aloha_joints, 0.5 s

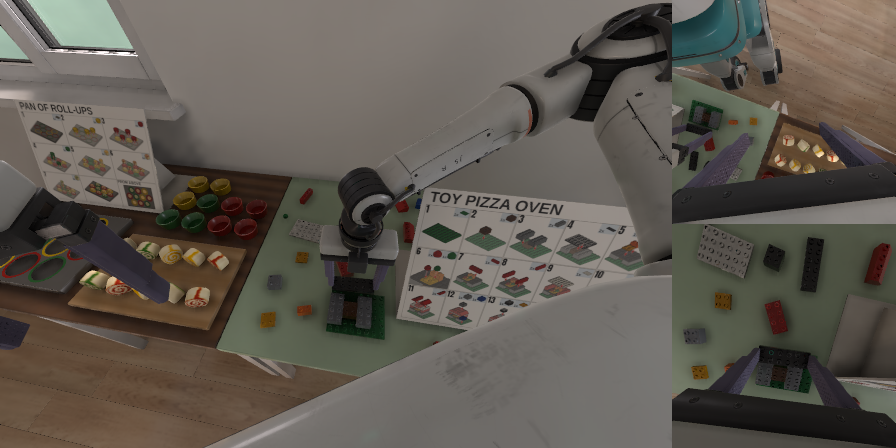R joints 106 35 -122 126 -92 64 112, 341 -140 65, 1 -1 -100, -43 -90 0, 89. L joints 120 54 -90 127 -61 98 -105, 315 200 284, 0 0 -100, 0 100 0, 128. Torso joints 307. Base. Head -20 50. Camera 142 -26 532, 61 -22 -77, -34 -94 0
[2.092, 0.945, -1.574, 2.218, -1.071, 1.714, -1.830, 1.00, 1.858, 0.617, -2.134, 2.192, -1.610, 1.122, 1.962, 0.69, 0.307, 0.000, 0.000, 0.000, -0.348, 0.872]

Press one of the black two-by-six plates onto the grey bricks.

[2.092, 0.945, -1.574, 2.219, -1.072, 1.714, -1.830, 1.00, 1.826, 0.566, -2.128, 2.254, -1.663, 1.115, 2.129, 0.60, 0.307, 0.000, 0.000, 0.000, -0.347, 0.871]
